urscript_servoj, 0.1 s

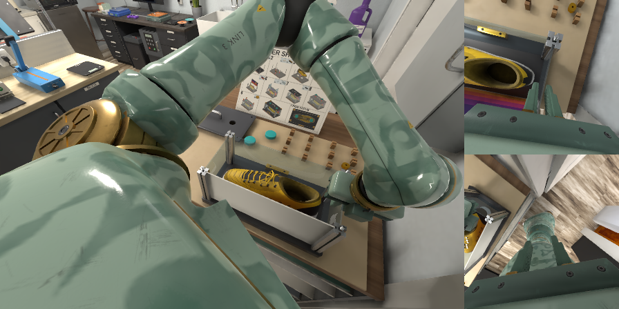R joints 120 37 -82 136 157 -111 147, 263 -122 1187, 0 0 -100, -17 -99 0, 38. L joints 115 17 -118 118 108 -86 156, 408 81 1018, 25 15 -96, 51 -86 0, 14. Torso joints 379. Base. Head 57 49. Camera 94 65 1412, 35 55 -76, 84 -54 0
servoj([2.0950, 0.6527, -1.4301, 2.3788, 2.7392, -1.9446, 2.5578]) # right
rq_move(167) # right
servoj([2.0070, 0.2939, -2.0661, 2.0538, 1.8922, -1.5032, 2.7161]) # left
rq_move(224) # left
set_torso([0.379])
set_base([0.000, 0.000, 0.0000])
set_head([0.9989, 0.8614])

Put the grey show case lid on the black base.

servoj([2.0996, 0.6500, -1.4292, 2.3764, 2.7438, -1.9453, 2.5589]) # right
servoj([2.0879, 0.3624, -2.0002, 2.0889, 2.0042, -1.5541, 2.6295]) # left
set_torso([0.378])
set_base([0.000, 0.000, 0.0001])
set_head([0.9968, 0.8608])
